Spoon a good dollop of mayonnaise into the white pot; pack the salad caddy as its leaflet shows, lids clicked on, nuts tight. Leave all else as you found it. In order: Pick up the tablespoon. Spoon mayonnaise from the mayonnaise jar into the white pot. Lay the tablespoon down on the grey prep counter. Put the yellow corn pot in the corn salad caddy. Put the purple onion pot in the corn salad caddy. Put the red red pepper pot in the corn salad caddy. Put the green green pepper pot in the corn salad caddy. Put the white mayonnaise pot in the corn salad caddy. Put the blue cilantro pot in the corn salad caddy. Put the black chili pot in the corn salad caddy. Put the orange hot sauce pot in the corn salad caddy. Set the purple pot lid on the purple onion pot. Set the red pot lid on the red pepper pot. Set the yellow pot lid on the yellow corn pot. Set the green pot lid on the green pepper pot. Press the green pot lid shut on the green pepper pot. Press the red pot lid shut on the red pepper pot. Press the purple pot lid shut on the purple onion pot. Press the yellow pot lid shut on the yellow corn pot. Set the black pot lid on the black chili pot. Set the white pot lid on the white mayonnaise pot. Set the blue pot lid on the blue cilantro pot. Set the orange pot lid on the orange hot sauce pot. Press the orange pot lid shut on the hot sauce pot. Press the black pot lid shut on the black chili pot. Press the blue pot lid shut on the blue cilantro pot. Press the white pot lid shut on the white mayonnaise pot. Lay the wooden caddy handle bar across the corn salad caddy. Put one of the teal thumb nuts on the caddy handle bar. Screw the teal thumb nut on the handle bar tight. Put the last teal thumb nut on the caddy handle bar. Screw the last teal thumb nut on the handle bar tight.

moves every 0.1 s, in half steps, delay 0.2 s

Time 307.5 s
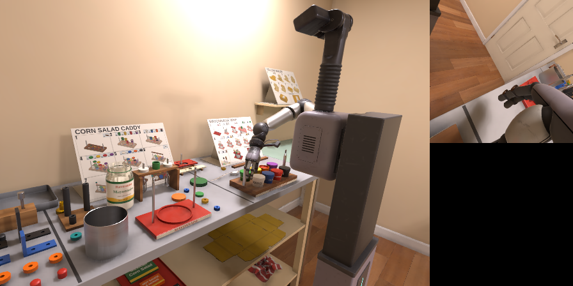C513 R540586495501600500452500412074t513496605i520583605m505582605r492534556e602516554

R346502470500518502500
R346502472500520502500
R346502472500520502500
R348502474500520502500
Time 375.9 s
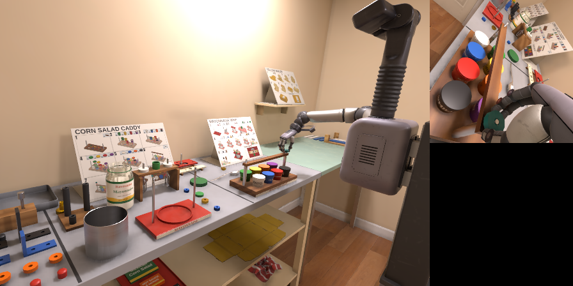C513 R600576568502600500400502495022t513522604i520556605m505557605r492534548e680520528

R498498498502618502500
R498498500502618502500e502486496
R498498500502624502500t501516495m500492497r499501499
R500498500502630502500t502515496i498492498
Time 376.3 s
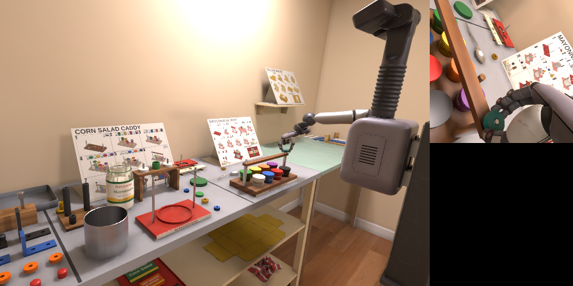C513 R600576568501600499414502550021t512522604i520556605m505557605r492535547e686519525

R500498500502634500500t502514496e430458522
R500498502502638500500
R500498502502638500500
R500498500502638500500t502515496
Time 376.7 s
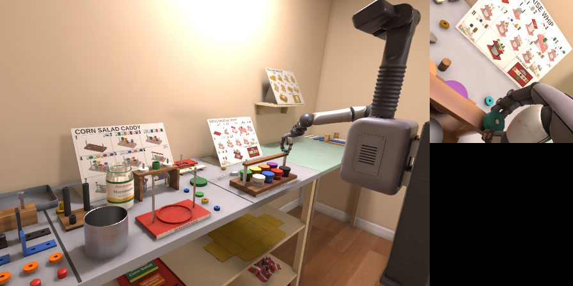C513 R600576568501600499467502594022t512522604i520556605m505557605r491536547e677512528

R502498500502638498500t502517495e380474516
R502498498502638498500
R502498498502636498500
R500498498502626498500t501517495e404512504
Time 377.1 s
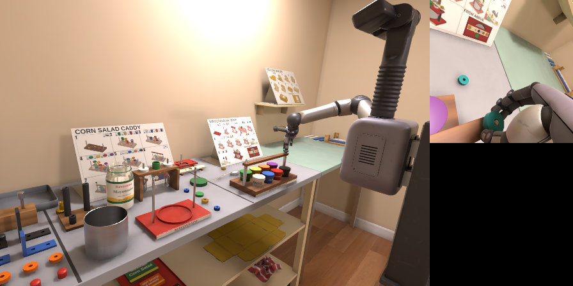C513 R600576568500600499542501591022t513521604i520555605m505556604r491536547e658507531

R500498496502590500500
R500498496500550500500
hold
hold
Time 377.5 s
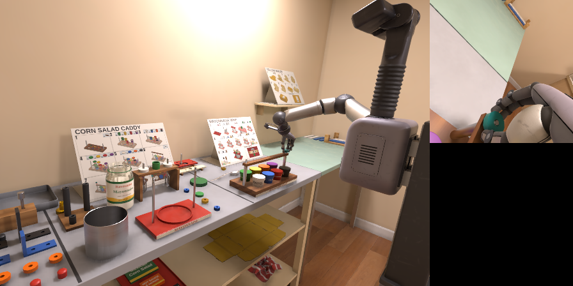C513 R600576568500600500587500548022t512521604i520555605m505556605r491536547e646509531

hold
Rt502516496i499493498m500494498
Rt501508498i500497499m500497499
R500498498500492500500t500499500i500501500m499500500
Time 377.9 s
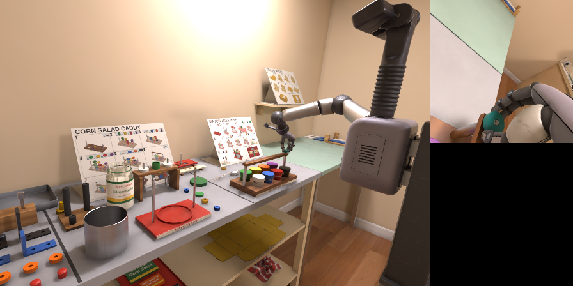C513 R600576568500600499590500544022t512521604i520555605m505556605r491536547e645509531

R500498498500458500500t500498500i500501500m500501500
R500496498500418500500t500497500i499502500m500503500
R500496498500386500500t500497500i500504500m501504500e588490496
R500496496500370502500t500494500i500508500m500506500r500499502
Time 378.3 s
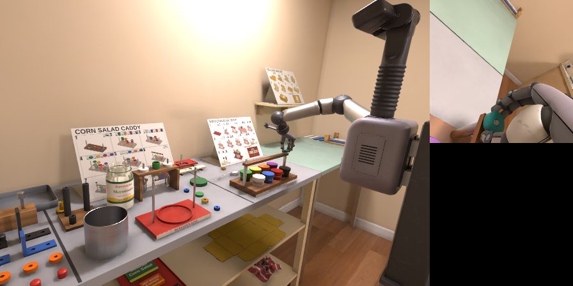C513 R600576568500600499584500554025t512519604i520556605m505557605r491536547e649507531

R500498496500366502500t500495500m500505500r500499504
R498498496500364502500t500497500r500500505
R496498494502364500500t500499500r501499505e620542482
R496498494502364500500t500501500m500501500r501499504
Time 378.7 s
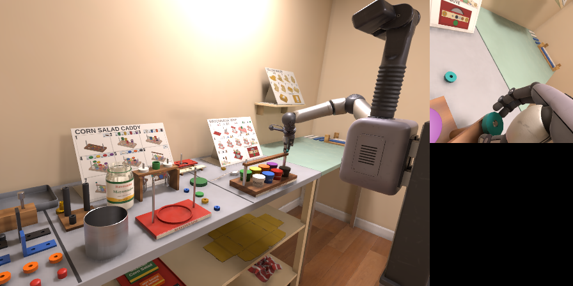C513 R600575568500600499529501596038t512513604i520564605m505563605r491535549e666508530

R498498496502364500500r500499503
R498496498502366502500r500499502
R498496498502370502500
R498496498502378502500r500500501
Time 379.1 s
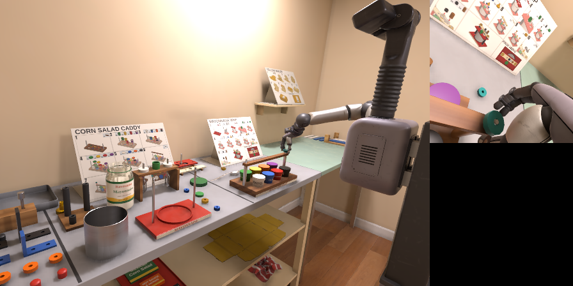C513 R600576568501600498456502590038t513514604i520564605m505564605r492534554e682516526

R498496500502382504500
R498496500502386504500
R500498500502384502500
R498498498502376502500
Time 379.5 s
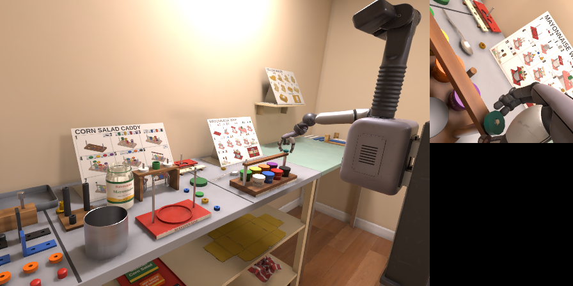C513 R600576568501600499406502535038t513514604i520564605m505565605r492534555e685519525

R496496496500370502500e422502534
R494496496498364504500
R494496494498362504500
R496498494498362504500
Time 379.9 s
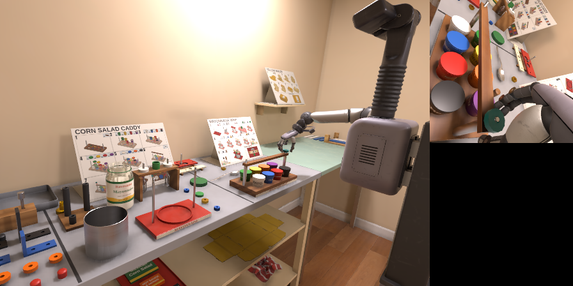C513 R600576568502600500403502476038t513514604i520564605m505565605r491534555e675519530

R498496494498374504500
R498496496498414504500
R498496496500454502500
hold
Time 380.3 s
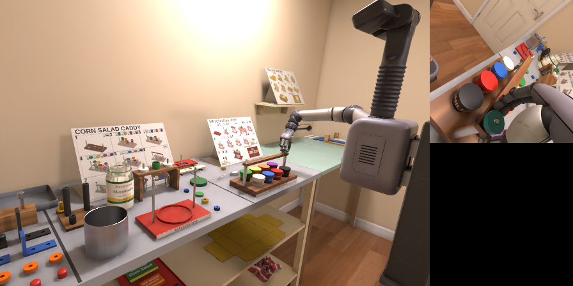C513 R600575568501600500444500417038t513514604i520564605m505565605r491534555e656520534

hold
hold
R502498498t500502500i500498500m500499500
Rt500505500i500495500m500496500
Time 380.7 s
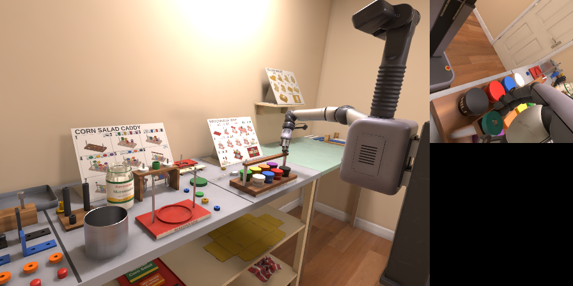C513 R600575568500600500455500411038t513514604i520564605m505565605r491534555e654520534

hold
Rt500504500i500495500m500496500
Rt500504500i500495500m500496500
Rt500504500m500496500
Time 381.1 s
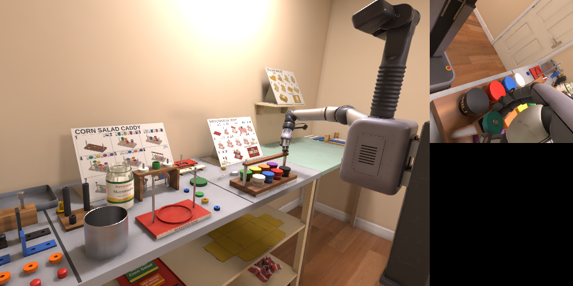C513 R600575568500600500455500411029t513518604i520559605m505561605r491534555e654520534

Rt500504500i500497500m500496500
R500498498500506500500t500506499i500496499m500498499
R500500498500542500500t502519494i499490497m499493497r500500498
R500500498500582500500t503529489i498485495m499487495e588500490
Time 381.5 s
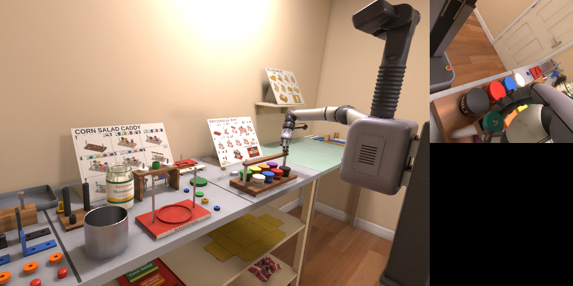C513 R600575568500600500455500411025t513520605i520557606m505558605r491534555e654520534

R500498498500614500500t503528489r500500497
R500498498500630500500t504525491i498485495
R500498498500636500500r500500498
R498498498500636502500t505523492i498486496m500489496r500500498
